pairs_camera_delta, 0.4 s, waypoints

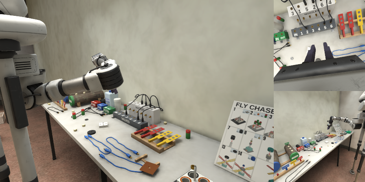R -144 3 1126, 35 83 44, 62 15 -77, 28. Base. Camera 504, -4 -97 -22

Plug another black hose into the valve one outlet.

position x=+0 y=+0 z=+1 rotation rx=-0.1 ry=+0.0 rz=+0.0 | base forward=+13 left=+45 turn_left=+0.0
